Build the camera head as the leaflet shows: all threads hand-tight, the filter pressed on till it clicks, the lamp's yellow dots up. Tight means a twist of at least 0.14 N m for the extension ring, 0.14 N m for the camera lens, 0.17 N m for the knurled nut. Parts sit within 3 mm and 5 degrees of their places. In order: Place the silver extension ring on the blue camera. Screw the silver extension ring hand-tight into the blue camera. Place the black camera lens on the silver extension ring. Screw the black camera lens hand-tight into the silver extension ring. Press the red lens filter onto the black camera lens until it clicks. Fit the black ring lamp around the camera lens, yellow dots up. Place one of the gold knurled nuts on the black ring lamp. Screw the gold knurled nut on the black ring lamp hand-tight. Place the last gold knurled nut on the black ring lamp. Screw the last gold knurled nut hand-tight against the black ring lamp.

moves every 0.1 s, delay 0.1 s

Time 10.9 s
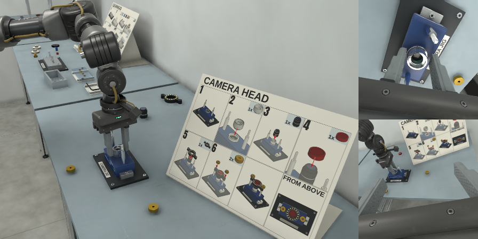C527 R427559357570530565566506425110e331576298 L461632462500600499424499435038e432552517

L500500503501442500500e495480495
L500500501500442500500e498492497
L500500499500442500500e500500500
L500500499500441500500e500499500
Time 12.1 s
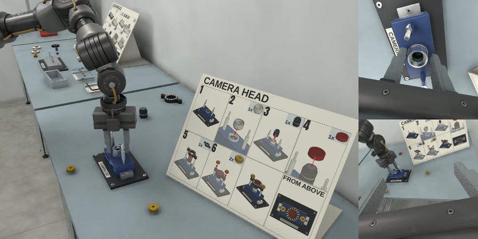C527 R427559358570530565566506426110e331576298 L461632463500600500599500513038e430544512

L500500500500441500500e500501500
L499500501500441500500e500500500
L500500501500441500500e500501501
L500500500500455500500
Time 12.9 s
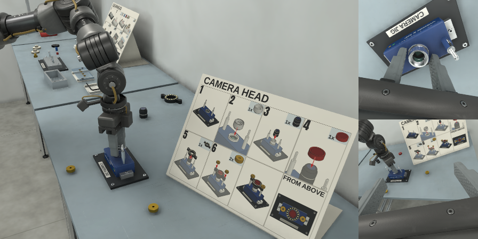C527 R427559357570530565566506426110e331576298 L461632463500600500526500597038e430545513

L499500500500503500462
L499501500500509500500
L499500500500528500500
L500500500500548500500
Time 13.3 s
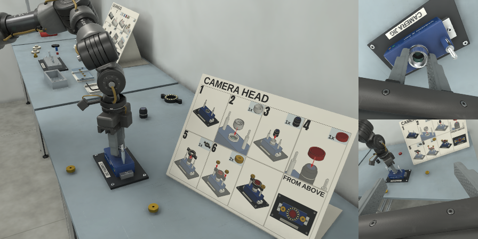C527 R427559358570530565566506426110e331576298 L461632463500600500536500593029e430545513

L500500500500557500500e496486494
L500500500500559500500
L500500500501559500500
L500500500501560500500e495486493
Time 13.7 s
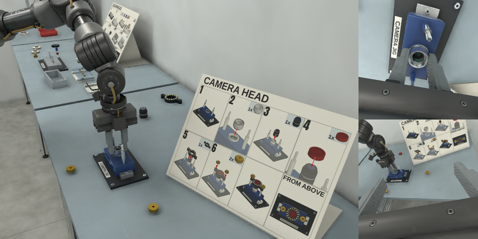C527 R427559358570530565566506426110e331576298 L461632463500600500593500536029e429540511

L500500500500560500500
L500500500500559500500e497493497
L500500500500559500500e500501500
L500500500500560500500e501502502
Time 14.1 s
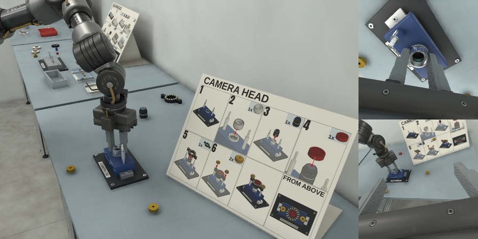C527 R427559358570530565566506426110e331576298 L461632463500600500587500451029e427535509

L500500500500560500500
L500500500500560500500e499498500
L500500500500559500500e501503502
L500500500500560500500e501503502
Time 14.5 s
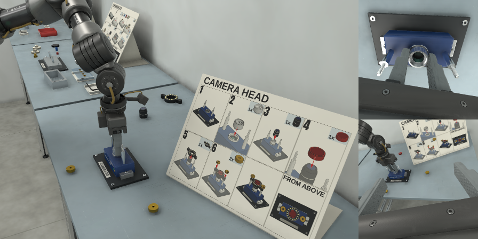C527 R427559357570530565566506426110e331576298 L461632463500600500518500402029e427535509

L500500500500560500500
L500500500500560500500e500500500
L500500500500560500500e501502502
L499500500500560500500e500500501
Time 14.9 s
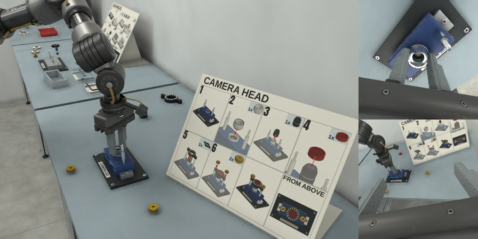C527 R427559357570530565566506426110e331576298 L461632463500600500435500424029e427535509

L499500500500560500500e500500500
L499500500500560500500e501502501
L500500500500560500500
L500500500500556500500e500500499
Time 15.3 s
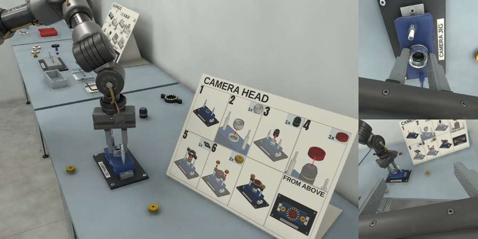C527 R427559358570530565566506426110e331576298 L461632463500600500400500501029e427536509

L499500500500536500500
hold
L499500500500502500500
hold
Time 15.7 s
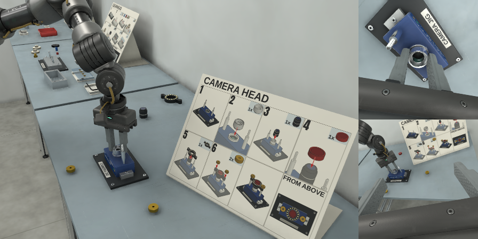C527 R427559358570530565566506426110e331576298 L461632463500600500410500543029e427535509

L500500500500500500515
L500500500500498500509
L500500500500492500500
L500500501500473500500
L500500501500454500500
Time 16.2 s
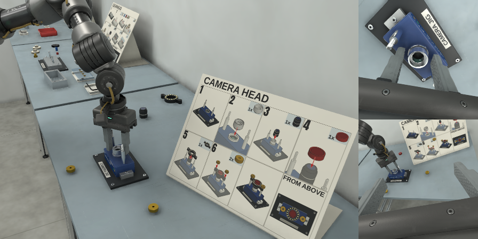C527 R427559358570530565566506426110e331576298 L461632463500600500408500539044e427536509

L500500500500445500500
L500500500500443500500
L500500500500442500500
L500500500500443500500
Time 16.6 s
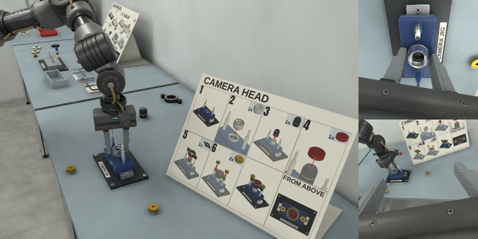C527 R427559358570530565566506426110e331576298 L461632463500600500406500466038e429541511

L500500500500444500500e501504502
L500500501500443500500e500499499
L500500500500443500500e500500500
L500500500500443500500e500500500
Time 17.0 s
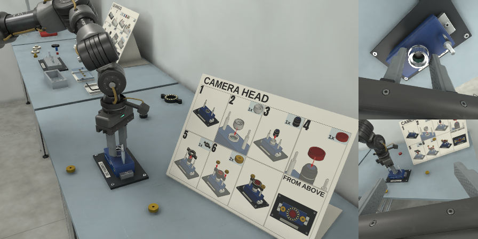C527 R427559358570530565566506426110e331576298 L461632463500600500464500407038e430544512

L500500500500443500500e500500500
L500500500500443500500e500500500
L500500501500443500500e500499500
L500500501500443500500e500500500
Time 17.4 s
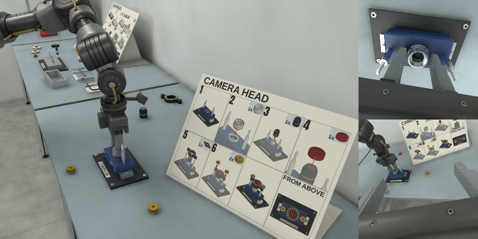C527 R427559358570530565566506426110e331576298 L461633463500600500545500411038e430544513

L499499500500443500500e500499499
L499500500500442500500e500501500
L500500500500443500500e500500499
L500500500500443500500e500501499
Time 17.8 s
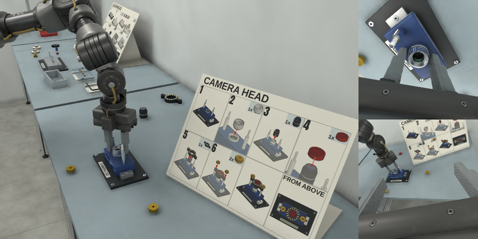C527 R427559358570530565566506426110e331576298 L461632463500600500597500475038e430544513

L500499500500442500500e500499499
L500500500500443500500e500500500
L500500500500442500500e500501500
L500500500500447500462
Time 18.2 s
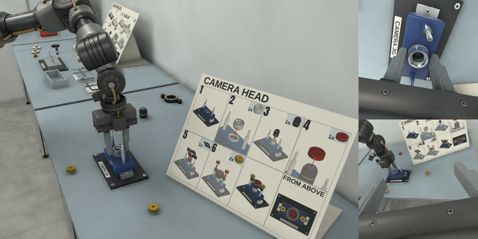C527 R427559358570530565566506426110e331576298 L461632463500600500583500556038e430544512

L500500501500468500500
L500500501499496500500
L499500501500526500500
L499500500500548500500e497488496
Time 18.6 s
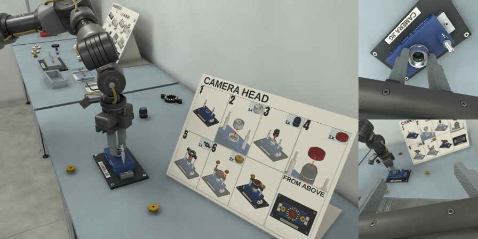C527 R427559357570530565566506426110e331576298 L461632463500600500550500587029e430545513

L499500501500558500500
L500500501500560500500
L500500501501560500500e495486492
L500500501501560500500
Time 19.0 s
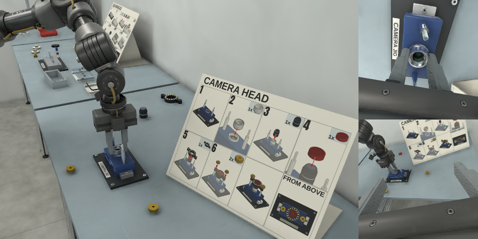C527 R427559357570530565566506426110e331576298 L461632463500600499596500528029e429541512

L500500501501560500500
L500500501500560500500e498494496
L500500501500560500500e500499499
L500500501500559500500e500500500
